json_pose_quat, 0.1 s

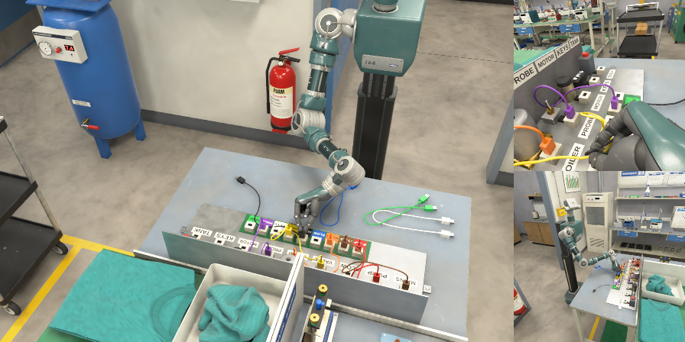R 637 -104 872, 67 0 -75, 0 -100 0, 0, tips 14 40 124, 18 52 125, 6 44 65, -10 42 57, -22 41 52. Base. Camera 1566 137 2003, -68 -28 -68, -33 94 -5
{"arm": {"position": [0.637, -0.104, 0.872], "rotation": [0.001, -0.934, -0.002, -0.357], "gripper": 0.000, "thumb": [0.014, 0.040, 0.124], "index": [0.018, 0.052, 0.125], "middle": [0.006, 0.044, 0.065], "ring": [-0.010, 0.042, 0.057], "little": [-0.022, 0.041, 0.052]}, "base": [0.000, 0.000, 0.000]}

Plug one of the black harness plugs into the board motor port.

{"arm": {"position": [0.636, -0.105, 0.873], "gripper": 0.014, "thumb": [0.015, 0.025, 0.125], "index": [0.015, 0.069, 0.125], "middle": [0.006, 0.043, 0.073], "ring": [-0.010, 0.041, 0.064], "little": [-0.021, 0.040, 0.059]}}
